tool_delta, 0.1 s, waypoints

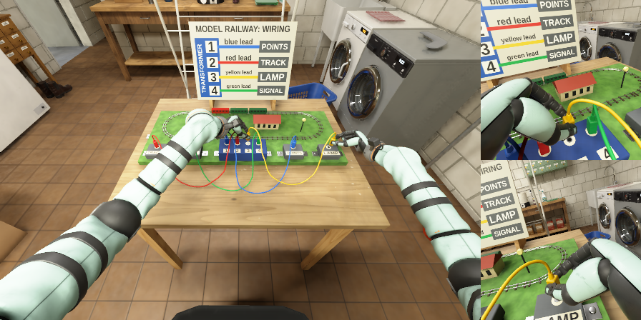R 331 467 501, -77 50 40, 43 -6 90, 2, tips 13 29 104, 13 50 105, 5 37 53. L 23 443 507, 66 75 4, 0 6 -100, 2, tips 13 -28 104, 14 -49 105, 6 -37 53. Base. Head 0 40. Camera 549, 0 75 66, 100 0 0

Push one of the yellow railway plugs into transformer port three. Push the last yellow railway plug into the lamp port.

R500500501500499500498t501507498i501493498m500500501 L499500503500499500498t501495498i500504499m500500500 B500501500 E503500
